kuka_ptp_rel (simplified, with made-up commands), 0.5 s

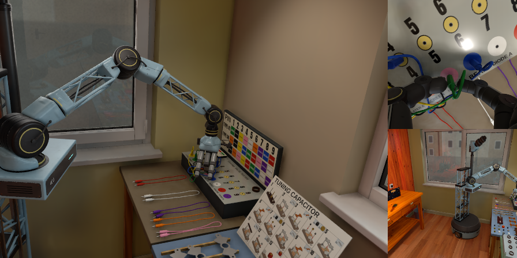R joints -53 61 -41 77 36 58 111, 762 367 864, 1 -10 -100, -25 -96 9, 15, tips 0 -21 158, 30 124 157, 0 18 160, -30 125 157. Torso joints 502. Base. Camera 608 -1118 1631, 4 93 -35, 100 -2 8

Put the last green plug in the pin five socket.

PTP_REL {A1 -0.08, A2 -0.06, A3 -0.05, A4 0.14, A5 0.00, A6 -0.20, A7 0.03}
GRIP(0.0)
SET_thumb({thumb_x 0.0, thumb_y 7.3, thumb_z -3.8})
SET_index({index_x 0.0, index_y -3.4, index_z 3.0})
SET_middle({middle_x 0.0, middle_y -13.3, middle_z -5.3})
SET_ring({ring_x 0.0, ring_y -3.8, ring_z 2.6})
